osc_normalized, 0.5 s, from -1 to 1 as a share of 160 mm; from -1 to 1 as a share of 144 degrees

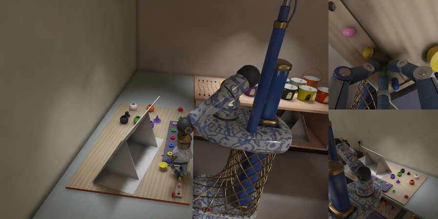R 290 414 41, 0 0 -100, 41 -91 0, 16, tips 0 -15 147, 14 8 146, -14 8 147. Base. Camera 309 1219 787, 8 -88 -47, -99 -12 6

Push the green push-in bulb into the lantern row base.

[0.000, 0.000, 0.000, 0.000, 0.000, 0.000, 1.00, 0.000, 0.052, -0.013, -0.044, -0.023, -0.015, 0.047, -0.029, -0.019, 0.000, 0.000, 0.000]
